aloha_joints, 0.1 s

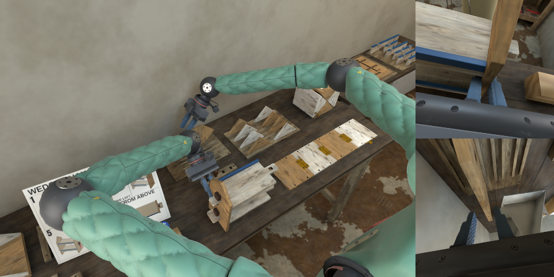R joints 83 26 -99 72 121 -49 -59, 940 15 156, 1 64 -77, -100 1 0, 32. L joints 89 31 -115 98 -50 90 -123, 603 93 136, -77 1 -63, 1 100 0, 12. Torso joints 789. Base. Camera 97 416 1045, 59 -36 -72, -54 -84 -3
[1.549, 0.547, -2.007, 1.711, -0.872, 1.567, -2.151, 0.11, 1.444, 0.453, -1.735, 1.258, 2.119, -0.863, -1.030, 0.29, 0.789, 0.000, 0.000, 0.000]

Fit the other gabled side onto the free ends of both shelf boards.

[1.540, 0.551, -2.002, 1.706, -0.866, 1.569, -2.169, 0.00, 1.433, 0.450, -1.732, 1.249, 2.114, -0.861, -1.037, 0.29, 0.788, 0.000, 0.000, 0.000]
